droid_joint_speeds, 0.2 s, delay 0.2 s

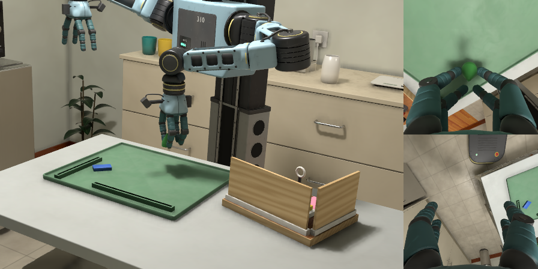R joints 119 51 -99 107 -68 98 146, 432 -196 294, 0 0 -100, 0 100 0, 112, tips 19 -66 131, 19 66 131, -19 66 131, -19 -66 131. L joints 92 70 -103 126 -95 81 -51, 376 251 95, -3 0 -100, -30 -95 1, 23, tips 19 17 131, 19 -22 131, -19 -12 130, -19 11 130. Torso joints 705. Base. Camera 1240 1401 577, -61 -73 -31, -78 63 6

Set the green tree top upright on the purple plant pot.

[0.00, 0.00, 0.00, -0.01, 0.00, 0.00, 0.00, 0.00, 0.000, 0.000, 0.000, 0.000, 0.000, 0.000, 0.000, 0.000, 0.000, 0.000, 0.000, 0.000, -0.10, 1.03, 0.07, 0.18, -0.08, 0.05, -0.97, 0.92, 0.000, 0.007, 0.001, 0.000, -0.014, 0.003, 0.000, -0.015, 0.005, 0.000, 0.015, 0.006, 0.000, 0.000, 0.000, 0.00]
